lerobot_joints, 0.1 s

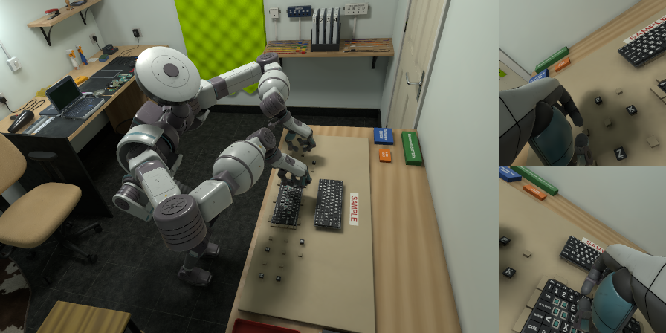R joints 147 51 -105 131 63 -81 90, 655 -135 47, 0 0 -100, 99 -12 0, 0, tips 24 43 134, 27 72 136, 9 55 80. L joints 130 48 -87 131 60 -90 85, 652 100 42, -2 -1 -100, -100 -7 2, 5, tips 24 -40 133, 26 -76 135, 9 -54 93. Torso joints 268. Camera 779 -1047 964, -24 72 -65, 97 21 -11
{"right_j1.pos": 146.8, "right_j2.pos": 51.5, "right_j3.pos": -104.6, "right_j4.pos": 131.5, "right_j5.pos": 62.7, "right_j6.pos": -81.1, "right_j7.pos": 90.0, "right_grip.pos": 0, "right_thumb_x.pos": 24.2, "right_thumb_y.pos": 42.8, "right_thumb_z.pos": 133.5, "right_index_x.pos": 27.2, "right_index_y.pos": 72.0, "right_index_z.pos": 135.7, "right_middle_x.pos": 8.8, "right_middle_y.pos": 55.2, "right_middle_z.pos": 79.5, "left_j1.pos": 130.2, "left_j2.pos": 48.4, "left_j3.pos": -86.5, "left_j4.pos": 130.5, "left_j5.pos": 59.9, "left_j6.pos": -90.2, "left_j7.pos": 85.3, "left_grip.pos": 4, "left_thumb_x.pos": 24.1, "left_thumb_y.pos": -39.7, "left_thumb_z.pos": 133.2, "left_index_x.pos": 26.4, "left_index_y.pos": -76.4, "left_index_z.pos": 135.2, "left_middle_x.pos": 8.9, "left_middle_y.pos": -54.1, "left_middle_z.pos": 92.7, "t1.pos": 267.8}

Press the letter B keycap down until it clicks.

{"right_j1.pos": 145.9, "right_j2.pos": 47.3, "right_j3.pos": -104.5, "right_j4.pos": 131.4, "right_j5.pos": 62.5, "right_j6.pos": -82.1, "right_j7.pos": 93.9, "right_grip.pos": 0, "right_thumb_x.pos": 25.1, "right_thumb_y.pos": 47.8, "right_thumb_z.pos": 131.5, "right_index_x.pos": 27.9, "right_index_y.pos": 67.2, "right_index_z.pos": 133.5, "right_middle_x.pos": 8.5, "right_middle_y.pos": 54.3, "right_middle_z.pos": 79.8, "left_j1.pos": 129.9, "left_j2.pos": 52.7, "left_j3.pos": -86.5, "left_j4.pos": 130.7, "left_j5.pos": 59.3, "left_j6.pos": -87.7, "left_j7.pos": 81.9, "left_grip.pos": 4, "left_thumb_x.pos": 24.3, "left_thumb_y.pos": -40.3, "left_thumb_z.pos": 133.2, "left_index_x.pos": 26.1, "left_index_y.pos": -76.0, "left_index_z.pos": 135.8, "left_middle_x.pos": 8.9, "left_middle_y.pos": -54.1, "left_middle_z.pos": 92.8, "t1.pos": 267.6}
